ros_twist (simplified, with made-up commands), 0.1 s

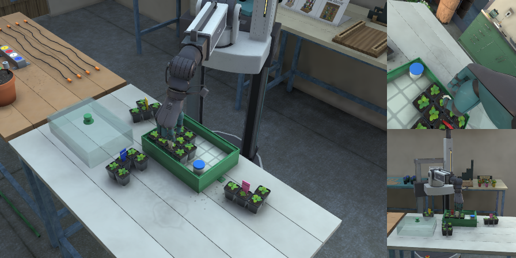R 635 56 998, -23 4 -97, 95 -19 -23, 26, tips 15 27 122, 21 68 123, 5 68 123, -12 68 120, -27 66 108. Base. Camera 1546 462 1852, -72 -27 -64, -37 93 2

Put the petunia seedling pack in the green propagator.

twist: {linear: {x: 0.036, y: 0.158, z: 0.006}, angular: {x: -0.12, y: -0.15, z: 1.75}}
gripper: {position: 0.028}
thumb: {thumb_x: 0.000, thumb_y: 0.000, thumb_z: 0.000}
index: {index_x: 0.000, index_y: 0.000, index_z: 0.000}
middle: {middle_x: 0.000, middle_y: 0.000, middle_z: 0.000}
ring: {ring_x: 0.000, ring_y: 0.000, ring_z: 0.000}
little: {little_x: -0.010, little_y: 0.020, little_z: 0.000}
cmd_vel: {linear: {x: 0.000, y: 0.000}, angular: {z: 0.00}}
